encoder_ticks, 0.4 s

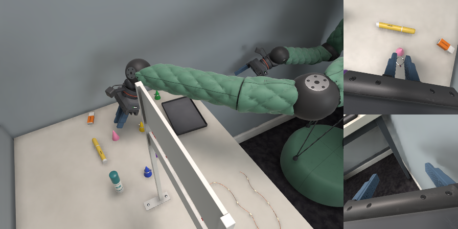R joints 4 16 -40 120 -5 -53 -150, 638 58 740, 78 41 -48, 41 -91 -12, 110. L joints 73 42 -75 56 -132 70 63, 1060 580 872, 37 38 -85, 70 -71 -2, 19. Torso joints 666. Camera 690 1092 1506, 22 -67 -71, -97 -25 -5
2094,2233,1589,3413,1992,1443,341,110,2879,2522,1199,2686,546,2849,2769,19,666

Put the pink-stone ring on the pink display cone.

2095,2233,1589,3413,1992,1443,341,110,2883,2505,1201,2640,551,2833,2744,13,666
